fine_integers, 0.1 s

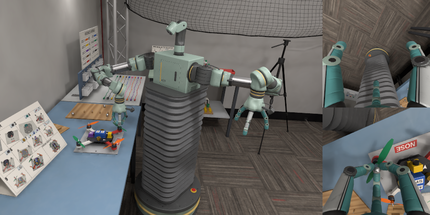R 370 -164 82, 0 0 -100, 99 -17 0, 14, tips 0 -13 146, 14 8 145, -13 9 146. L 204 579 304, 0 0 -100, 99 15 0, 142, tips 0 82 147, 71 -41 147, -71 -41 147. Base. Camera 1245 873 810, -71 -57 -41, -65 76 6
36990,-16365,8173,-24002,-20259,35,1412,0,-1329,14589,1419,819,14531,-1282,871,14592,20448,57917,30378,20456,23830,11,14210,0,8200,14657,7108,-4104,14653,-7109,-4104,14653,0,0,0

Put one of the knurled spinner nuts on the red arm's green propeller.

37027,-16197,8070,-29665,-10311,-85,58,0,-585,14233,480,405,14060,-234,215,14014,20433,57920,30382,20461,23833,13,14210,0,8202,14656,7110,-4106,14652,-7110,-4105,14652,-1,-3,-1
